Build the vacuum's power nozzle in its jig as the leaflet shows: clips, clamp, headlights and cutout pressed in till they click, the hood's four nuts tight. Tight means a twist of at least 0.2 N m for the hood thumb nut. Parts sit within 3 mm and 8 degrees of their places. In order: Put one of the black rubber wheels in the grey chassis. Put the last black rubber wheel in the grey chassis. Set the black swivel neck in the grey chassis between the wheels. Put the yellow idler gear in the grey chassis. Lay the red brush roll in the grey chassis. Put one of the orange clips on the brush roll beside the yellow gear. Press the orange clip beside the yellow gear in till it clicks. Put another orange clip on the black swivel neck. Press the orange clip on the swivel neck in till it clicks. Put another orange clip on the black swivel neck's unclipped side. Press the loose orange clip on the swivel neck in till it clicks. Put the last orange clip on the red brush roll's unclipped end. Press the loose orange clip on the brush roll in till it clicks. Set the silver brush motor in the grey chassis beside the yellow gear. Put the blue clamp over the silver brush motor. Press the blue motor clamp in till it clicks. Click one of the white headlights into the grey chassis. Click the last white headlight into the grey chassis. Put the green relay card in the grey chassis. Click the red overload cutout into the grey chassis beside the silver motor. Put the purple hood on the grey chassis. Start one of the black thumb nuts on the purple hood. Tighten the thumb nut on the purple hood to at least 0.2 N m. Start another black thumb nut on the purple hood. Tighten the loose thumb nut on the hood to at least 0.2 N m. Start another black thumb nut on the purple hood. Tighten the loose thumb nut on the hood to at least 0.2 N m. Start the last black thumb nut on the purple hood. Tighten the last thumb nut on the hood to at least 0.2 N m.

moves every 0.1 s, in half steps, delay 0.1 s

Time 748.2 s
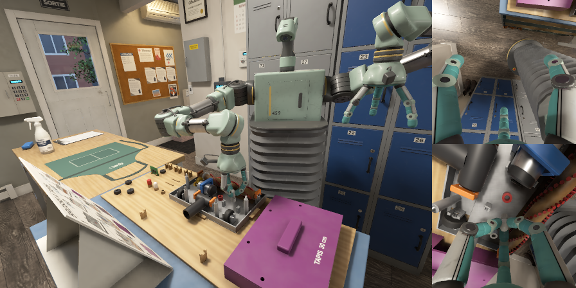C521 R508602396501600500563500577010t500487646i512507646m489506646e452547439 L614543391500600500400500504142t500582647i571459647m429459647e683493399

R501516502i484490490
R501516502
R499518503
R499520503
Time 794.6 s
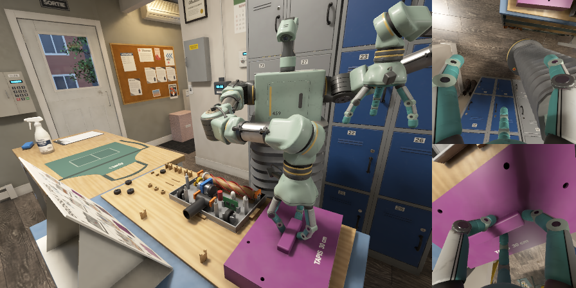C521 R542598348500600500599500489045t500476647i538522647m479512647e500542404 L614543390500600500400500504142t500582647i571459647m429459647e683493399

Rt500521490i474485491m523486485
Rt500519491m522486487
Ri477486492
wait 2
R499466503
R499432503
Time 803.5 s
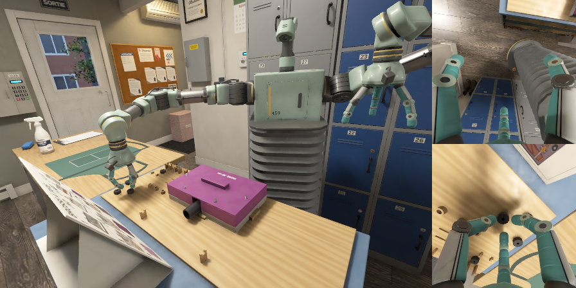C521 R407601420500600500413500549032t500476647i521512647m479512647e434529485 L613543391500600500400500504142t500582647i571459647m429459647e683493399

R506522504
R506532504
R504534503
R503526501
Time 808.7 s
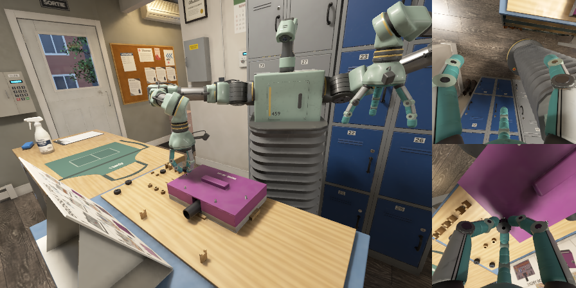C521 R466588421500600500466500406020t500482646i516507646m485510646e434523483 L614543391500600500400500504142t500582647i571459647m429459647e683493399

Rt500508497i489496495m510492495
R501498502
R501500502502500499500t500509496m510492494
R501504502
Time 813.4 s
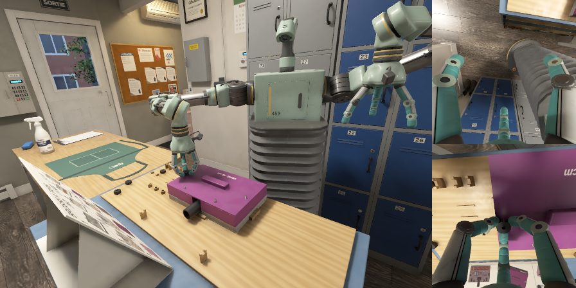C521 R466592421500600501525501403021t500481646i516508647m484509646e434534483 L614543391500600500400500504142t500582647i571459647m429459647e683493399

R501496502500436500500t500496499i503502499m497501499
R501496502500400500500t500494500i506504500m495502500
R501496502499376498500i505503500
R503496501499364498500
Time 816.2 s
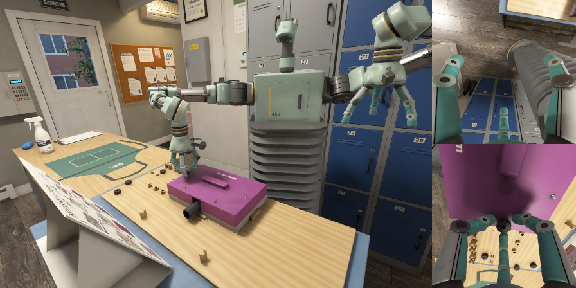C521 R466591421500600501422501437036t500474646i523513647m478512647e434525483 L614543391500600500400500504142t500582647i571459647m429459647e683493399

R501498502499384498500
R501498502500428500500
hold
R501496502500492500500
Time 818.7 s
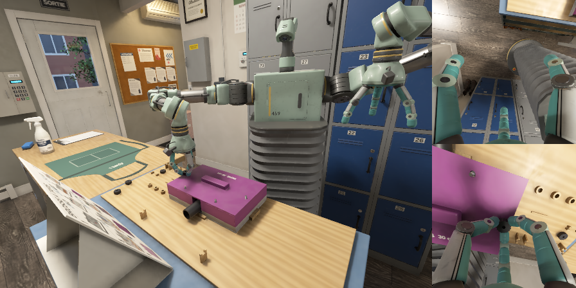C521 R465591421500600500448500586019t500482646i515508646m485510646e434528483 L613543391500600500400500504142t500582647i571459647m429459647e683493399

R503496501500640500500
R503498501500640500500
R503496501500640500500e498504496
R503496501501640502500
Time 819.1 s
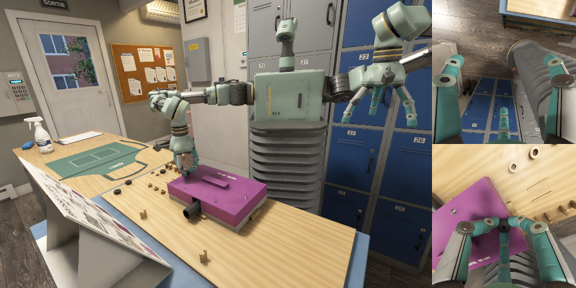C521 R465591421500600500527500596019t500482646i515508646m485510646e434530484 L613543391500600500400500504142t500582647i571459647m429459647e683493399

R503496501501640502500i482493491
R503498501501640502500
R503496501498640501500
R503496501498640501500
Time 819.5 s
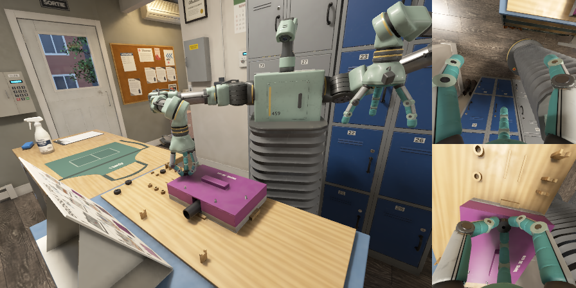C521 R466591421500600501588500547019t500482646i515508647m485510646e434531483 L614543391500600500400500504142t500582647i571459647m429459647e683493399

R502496499498640501500
R502498499500640500500e500506496
R500498500500640500500
R500496500500640500500
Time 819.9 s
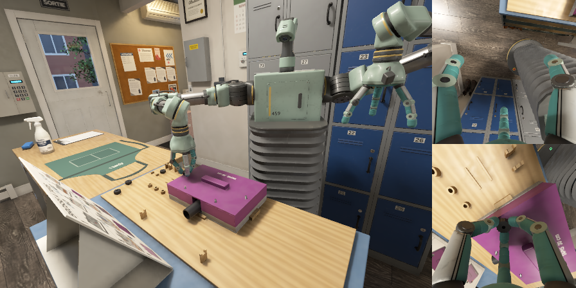C521 R466591421500600500595500468019t500482646i515508647m485509646e434533484 L614543391500600500400500504142t500582647i571459647m429459647e683493399

R500498500500640500500
R500498500500632500500t500509496i487494493m511492494
R501498502500598500500t500503499i495498498m504497498
R501496502t500499500i501500500m499500500
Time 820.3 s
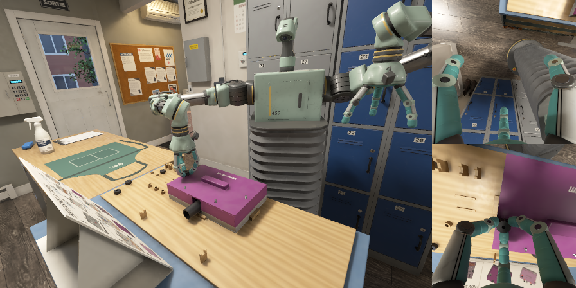C521 R466591421500600500543500410020t500482646i515508647m485509646e434534483 L614543391500600500400500504142t500582647i571459647m429459647e683493399

R501496502500498500500t500498500i502501500m498501500
R501494502500456500500t500497500i502502500m497501500
R501496502500416500500t500496500i503503500m496502500
R501496502500386500500t500494500i506504500m495502500e499484494
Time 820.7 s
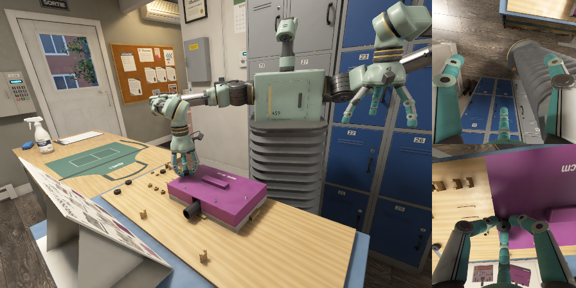C521 R466591421500600500530500404025t500479646i517509647m483510646e434535483 L614543391500600500400500504142t500582647i571459647m429459647e683493399

R502496504500368500500t500496500i505503500m496502500
R501496502498362501500
R504496503500360500500
R503498501500360500500
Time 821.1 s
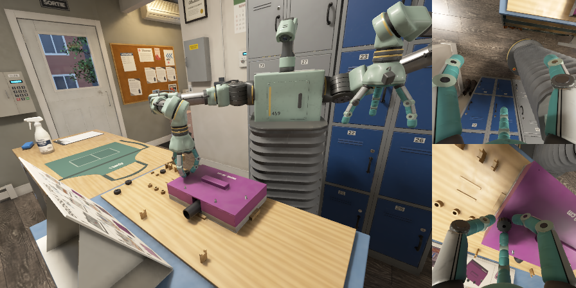C521 R466591421500600500584500446035t500474646i522512647m478513646e434532484 L614543391500600500400500504142t500582647i571459647m429459647e683493399

R503498501500360500500
R501498502500360500500
R501498502500360500500
R501496502500360500500
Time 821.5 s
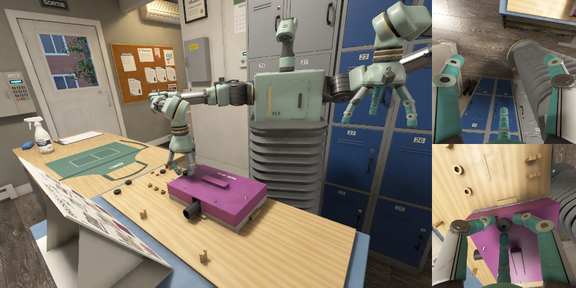C521 R466591421500600500597500524036t500474646i523513647m478513646e434531483 L614543391500600500400500504142t500582647i571459647m429459647e683493399

R501496502500360500500
R503496501500360500500
R503498501500360500500e500486496 Le499500498
R503498501500360500500
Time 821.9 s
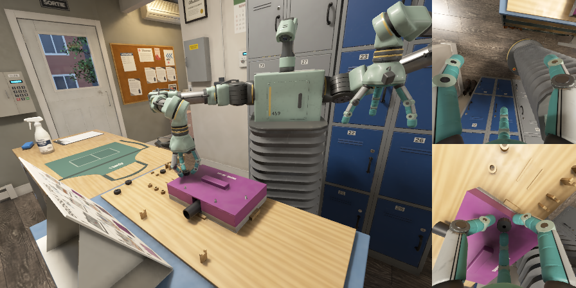C521 R465591421500600500549500587036t500474646i523513647m478513646e434530483 L614543391500600500400500504142t500582647i571459647m429459647e683493399

R501498502500360500500
R501496502500360500500
R502496504500360500500
R502496504500360500500
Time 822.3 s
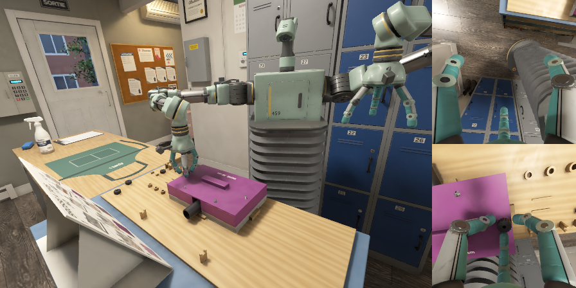C521 R466591420500600500470500596036t500474646i523513647m478513646e434528483 L614543391500600500400500504142t500582647i571459647m429459647e683493399

R502498504500360500500
R501498502500360500500
R501498502500360500500
R503496501500360500500e502488495
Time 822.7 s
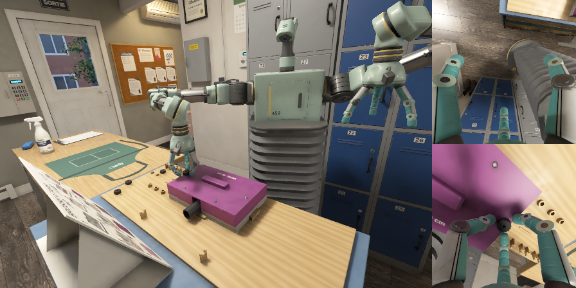C521 R466591421499600500410499544036t500474646i523513647m478513646e434527483 L614543391500600500400500504142t500582647i571459647m429459647e683493399

R503496501502360499500
R503496501502360499500
R501498502500360500500
R501498502499360498500
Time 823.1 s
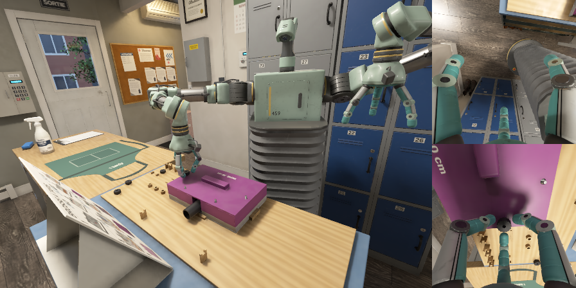C521 R466591421500600501406500465036t500474646i523513647m478513646e434526483 L614543391500600500400500504142t500582647i571459647m429459647e683493399

R501498502500358500500
R501496502500366500500
R501496502500404500500
hold
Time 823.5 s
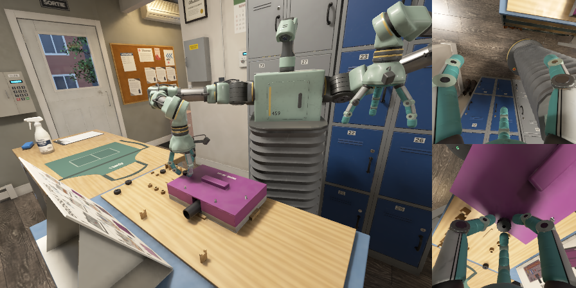C521 R466591421500600500461500408036t500474646i523513647m478513646e434525483 L614543391500600500400500504142t500582647i571459647m429459647e683493399

R503498501500484500500
hold
hold
R501498502t500503500i496498499m503498500
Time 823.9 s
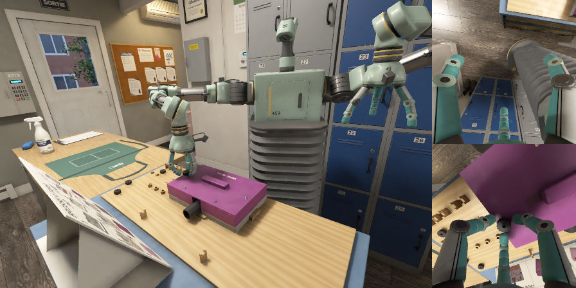C521 R466591421500600500483500401036t500474646i523513647m478513646e434525483 L614543391500600500400500504142t500582647i571459647m429459647e683493399

R501500502500504500500t500504500i495497499m504498500
R501500502500524500500t500504500i495498500e503494492
R501498502500550500500t500504500i496498500m504498500
R503496501500586500500t500504500i496498500m504498500
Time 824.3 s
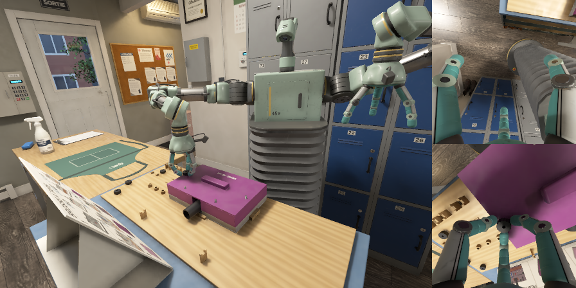C521 R466592421500600500476500403028t500478646i518511646m481511646e434525483 L614543391500600500400500504142t500582647i571459647m429459647e683493399

R502496504500614500500t500504500i496498500m504498500
R502498504500630500500t500499500i496498500m504497500
R501498502501638502500t500502499i497498498m503497498
R503498501501638502500t500507497i490495495m509494495
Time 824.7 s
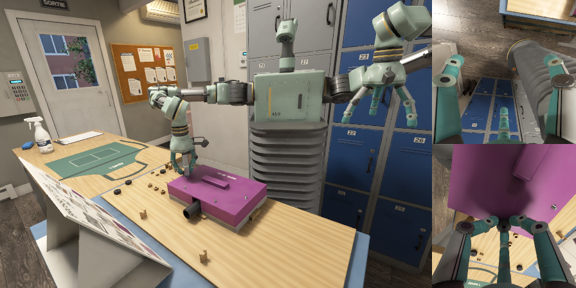C521 R466591421500600500423500436023t500480647i517509647m484510647e434525483 L614543391500600500400500504142t500582647i571459647m429459647e683493399

R503498501500640500500t500512495i485492491m514491491
R504498503498640501500t500513494i484492491m515490491
R502496504498640501500m515490491e501502497
R504496503500640500500t500511495
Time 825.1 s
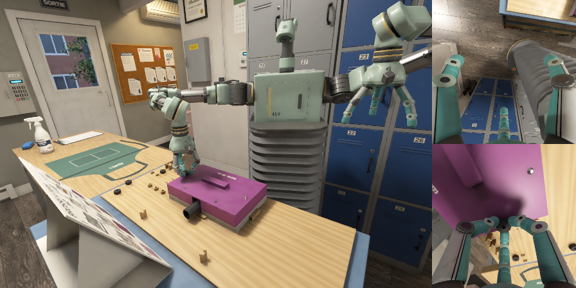C521 R466592421500600500401500512020t500482646i515508646m485510646e434527483 L613543391500600500400500504142t500582647i571459647m429459647e683493399

R503496501500640500500
R503496501500640500500i484493492
R503496501501640502500
R503496501501638502500
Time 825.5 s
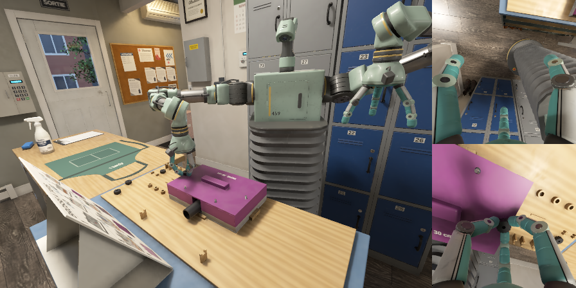C521 R466592421500600500440500580020t500482646i515508646m485510646e434528483 L613543391500600500400500504142t500582647i571459647m429459647e683493399

R503496501499638503500
R503496501498640501500
R503496501498640501500
R503496501500640500500
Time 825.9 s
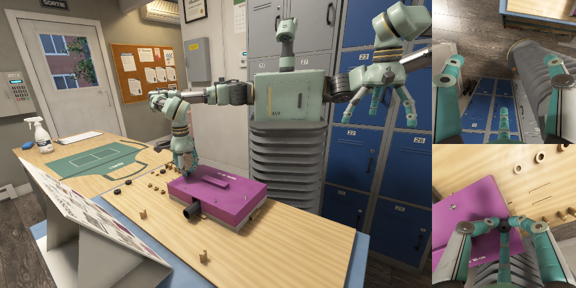C521 R466592421500600500517500599020t500482646i516508646m485510646e434530483 L614543391500600500400500504142t500582647i571459647m429459647e683493399

R503496501500640500500e499502494
R503496501500640500500
R503496501498640501500
R503496501500640500500
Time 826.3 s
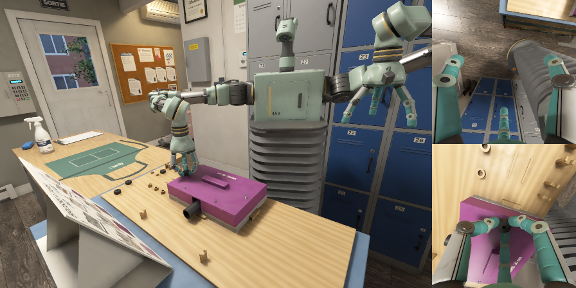C521 R466592421500600500583500556020t500482646i516508646m485510646e434531483 L614543391500600500400500504142t500582647i571459647m429459647e683493399

R503496501500640500500
R503496501500640500500
R503498501501638502500
R503498501500638500500i483494491m514490492
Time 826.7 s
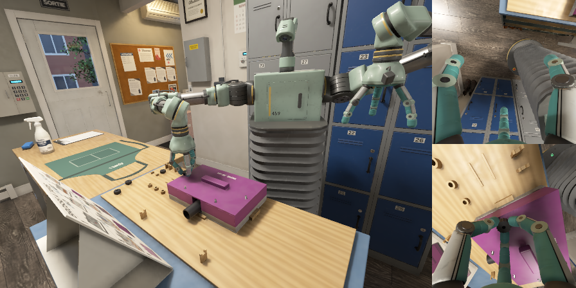C521 R466592421500600500598500478020t500482646i516508646m485510646e434532484 L613543391500600500400500504142t500582647i571459647m429459647e683493399

R501496502500640500500
R501496502498640501500e501508497
R501498502500634500500t500509496i488495494m511493494
R501498502500598500500t500503499i496498498m504497498
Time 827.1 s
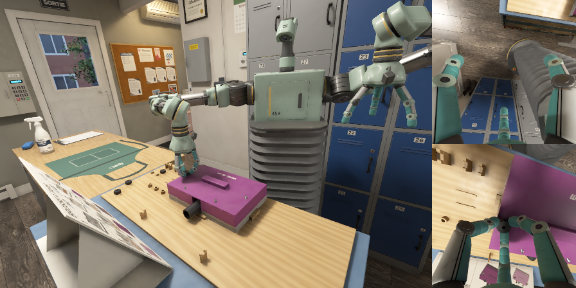C521 R466592421500600500551500414020t500482646i515508646m485510646e434534484 L614543391500600500400500504142t500582647i571459647m429459647e683493399

R501496502500552500500t500499500i501500500m499500500
R501496502500498500500t500498500i502501500m498501500
R503494501500456500500t500496500i502502500m497501500
R503496501500416500500t500496500i503502500m496502500
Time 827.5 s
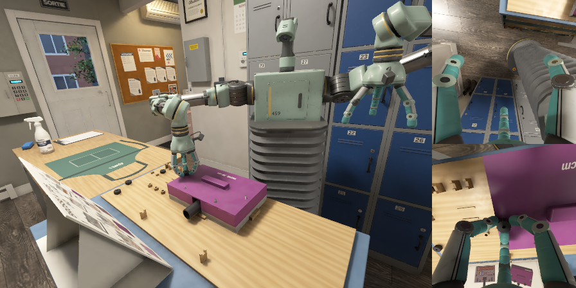C521 R466592421500600500526500403024t500480646i517509646m483511646e434535484 L614543391500600500400500504142t500582647i571459647m429459647e683493399

R501494502500386500500t500495500i505503500m495502500
R501496502500368500500i504503500
R501496502500362500500e498484496
R503498501500360500500
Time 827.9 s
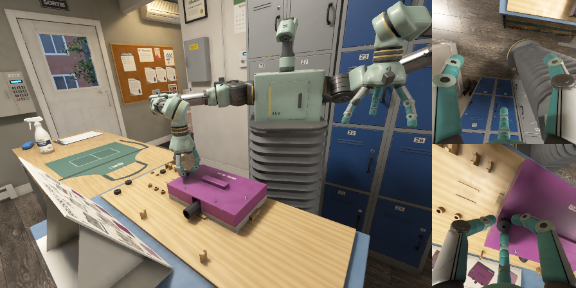C521 R466591421500600500578500438034t500475646i522512646m479513646e434534484 L614543391500600500400500504142t500582647i571459647m429459647e683493399

R503498501500360500500
R504498503500360500500m499500500
R501498502500360500500
R501498502500360500500
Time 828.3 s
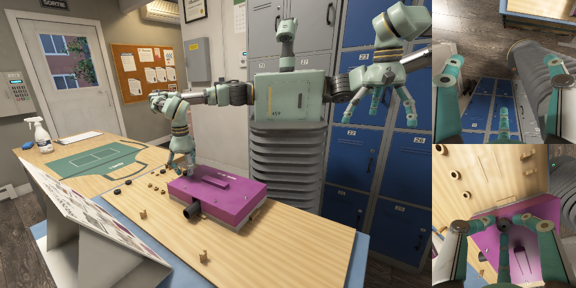C521 R466591421500600500599500514035t500474646i522513646m478513646e434532483 L614543391500600500400500504142t500582647i571459647m429459647e683493399

R501496502500360500500
R501496502500360500500
R504496503500360500500
R503498501500360500500
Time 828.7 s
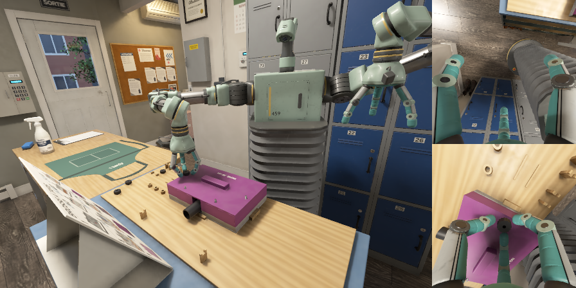C521 R466591421500600500558500582036t500474646i522513646m478513646e434531483 L614543391500600500400500504142t500582647i571459647m429459647e683493399

R504498503500360500500e500486496 Le499500498
R501498502500360500500
R501496502500360500500
R501496502500360500500
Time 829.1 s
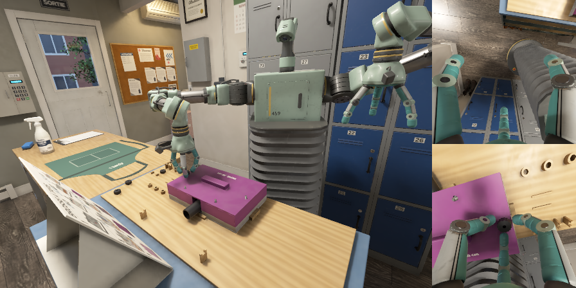C521 R466591421500600500480500598036t500474646i522513646m478513646e434529483 L614543391500600500400500504142t500582647i571459647m429459647e683493399

R501496502500360500500
R501498502500360500500
R501498502500360500500
R501498502500360500500
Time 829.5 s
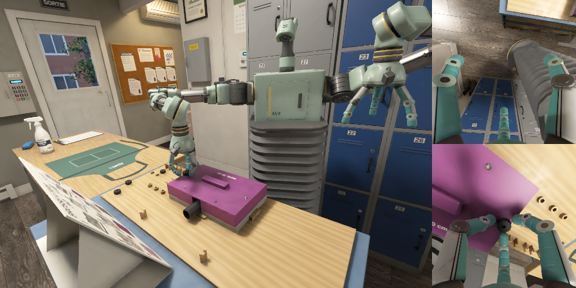C521 R466591421499600500415499553036t500474646i522513646m478513646e434528483 L614543391500600500400500504142t500582647i571459647m429459647e683493399

R501496502502360499500
R501496502502360499500e502484495
R503496501502360499500
R503498501500358500500
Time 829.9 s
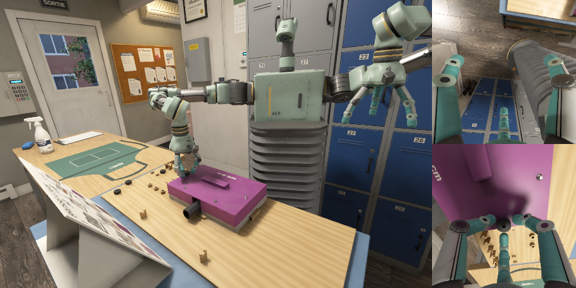C521 R465591421500600501403500474036t500474646i522513646m478513646e434526483 L614543391500600500400500504142t500582647i571459647m429459647e683493399

R503498501500360500500
R502498504500360500500
R501496502500368500500
R501496502500404500500
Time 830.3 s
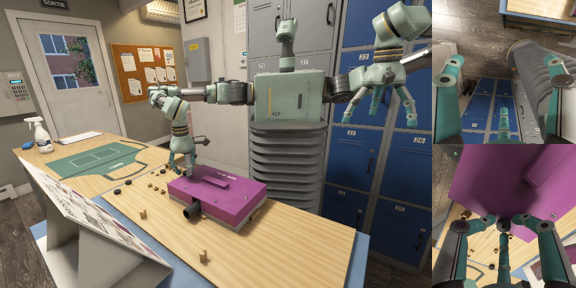C521 R466591421500600500453500412036t500474646i522513646m478513646e434525483 L614543391500600500400500504142t500582647i571459647m429459647e683493399

hold
hold
hold
R502498504500500500500
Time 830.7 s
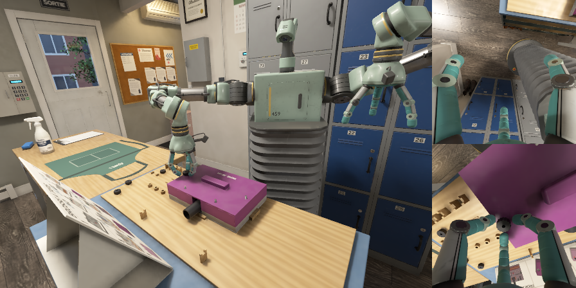C521 R466591421500600500483500401036t500474646i522513646m478513646e434524483 L614543391500600500400500504142t500582647i571459647m429459647e683493399

hold
Rt500503500i497498500m503498500
Ri496498500
R503500501500504500500t500504500m504498500
R503500501500524500500t500504500i496498500m504498500
R503500501500550500500i496498500m504498500
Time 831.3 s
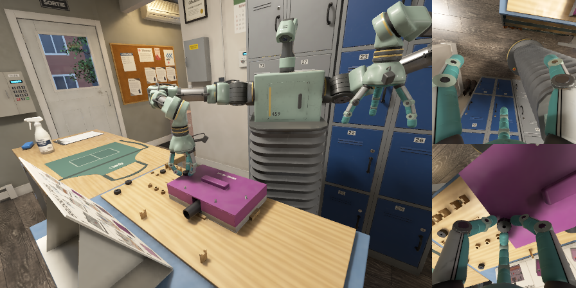C521 R466592421500600500482500402028t500478646i519511646m481511646e434524483 L614543391500600500400500504142t500582647i571459647m429459647e683493399

R501498502500586500500t500504500i496498500m504498500
R501498502500612500500t500504500i496498500m504498500
R501498502500630500500t500501500i497499499m502498499
R501498502500636500500t500505497i491495495m508493495e500504496
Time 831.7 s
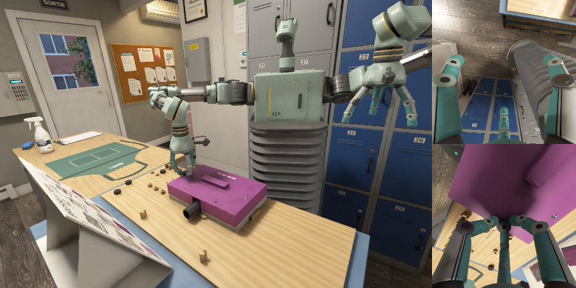C521 R466592421500600500437500422023t500481647i517509647m484511647e434525483 L614543391500600500400500504142t500582647i571459647m429459647e683493399

R501498502500640500500t500510494i485492491m514490491
R501498502500640500500t500512494i484492491m515489491
R504496503498640501500m514490492
R504496503499638503500
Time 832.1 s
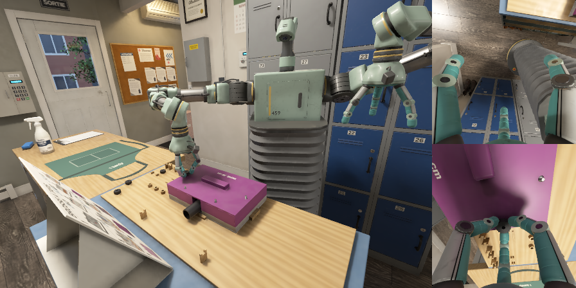C521 R466592421500600501400500491020t500481645i515508646m485510646e434526483 L613543390500600500400500504142t500582647i571459647m429459647e683492399

R504496503499638503500
R504496503500640500500
R504496503500640500500e501504497
R503496501500640500500
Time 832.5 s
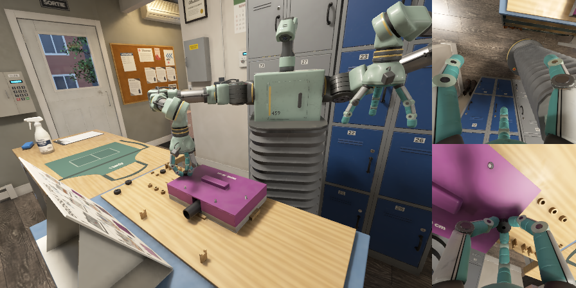C521 R466592421500600500425500566020t500482645i515508646m485510646e434528483 L613543391500600500400500504142t500582647i571459647m429459647e683493399

R503496501500638500500
R503496501500640500500
R503496501498640501500
R503496501501640502500
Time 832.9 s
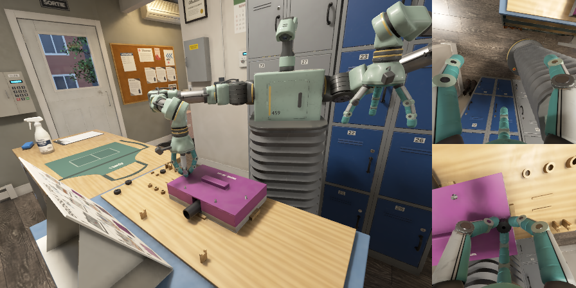C521 R465592421500600500496500600020t500482645i515508646m485510646e434529484 L613543391500600500400500504142t500582647i571459647m429459647e683492399

R503496501501638502500
R503496501500638500500e499504494
R503496501498640501500
R503496501498640501500
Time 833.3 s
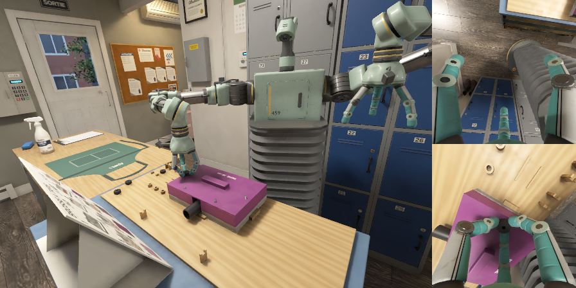C521 R466592421500600501569500572020t500482645i515508646m485510646e434531483 L614543391500600500400500504142t500582647i571459647m429459647e683492399

R503496501500640500500
R503496501500640500500i484494492m513489492
R502496499500640500500
R503496501501640502500
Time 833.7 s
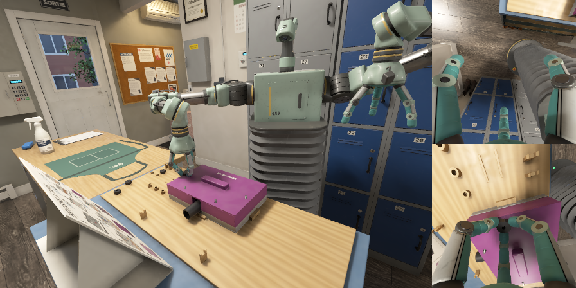C521 R466592421500600500600500499020t500482645i515509646m484509646e434532484 L614543391500600500400500504142t500582647i571459647m429459647e683493399

R500496500500638500500
R500496500500638500500e500502496
R500496500500640500500
R501496502500634500500t500508496i489494494m511494494
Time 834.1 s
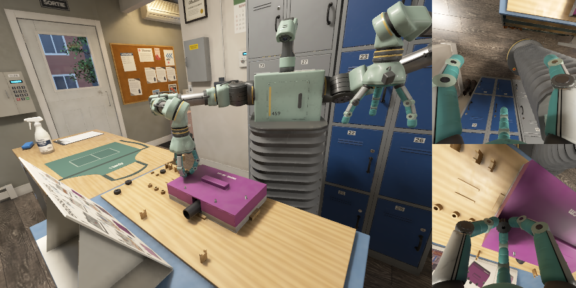C521 R466592421500600500569500427020t500482645i514509646m484508646e434534484 L614543391500600500400500504142t500582647i571459647m429459647e683493399

R501496502500598500500t500503499i496498498m504498498
Rt500499500i501500500m499500500
R501496502500498500500t500498500i502501500m498501500
R501494502500456500500t500497500i502502500m497501500
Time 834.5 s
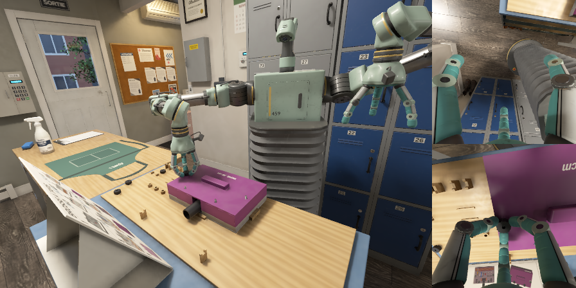C521 R466592421500600500523500403023t500480646i516509646m483510646e434534484 L614543391500600500400500504142t500582647i571459647m429459647e683493399

R501494502500414500500t500496500i503502500m496501500
R501496502500384500500t500497500i502502500m497501500
R501498502500366500500t500498500i504502500m497502500
R504498503500360500500t500498500
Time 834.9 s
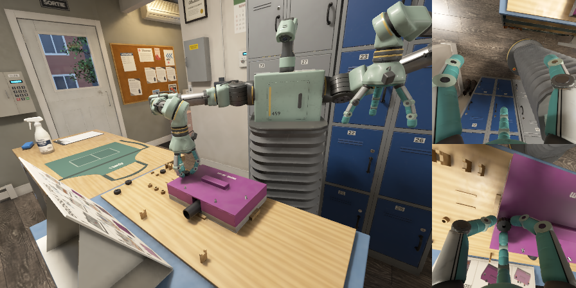C521 R466592421500600500566500425030t500476646i519512646m479511646e434534484 L614543391500600500400500504142t500582647i571459647m429459647e683493399

R503496501500358500500t500498501
R504498503500358500500i502501501
R501496502500358500500m499501501
R501498502500358500500e498486496
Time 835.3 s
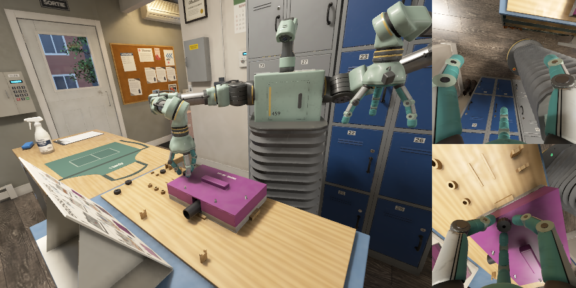C521 R466592421500600501600500497035t500474647i522513646m478512646e434533483 L614543391500600500400500504142t500582647i571459647m429459647e683493399

R501496502500356500500
R501498502500356500500
R503498501499358498500
R503498501499358498500
